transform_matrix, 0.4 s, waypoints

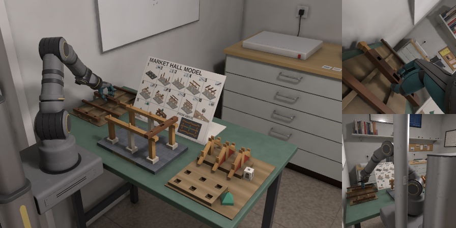R 519 242 62, 16 0 -99, 99 0 16, 15, tips 13 26 104, 18 54 105, 3 54 105. Base. Camera -498 -949 803, 69 54 -48, 61 -79 0
matrix: 0.003 0.987 0.160 0.519 1.000 -0.003 -0.001 0.242 -0.001 0.160 -0.987 0.062; gripper: 0.015; thumb: 0.013 0.026 0.104; index: 0.018 0.054 0.105; middle: 0.003 0.054 0.105
base: 0.000 0.000 0.000

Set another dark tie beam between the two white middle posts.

matrix: 0.209 0.965 0.157 0.492 0.978 -0.207 -0.032 0.183 0.002 0.160 -0.987 0.139; gripper: 0.001; thumb: 0.014 0.037 0.100; index: 0.017 0.047 0.103; middle: 0.003 0.049 0.103
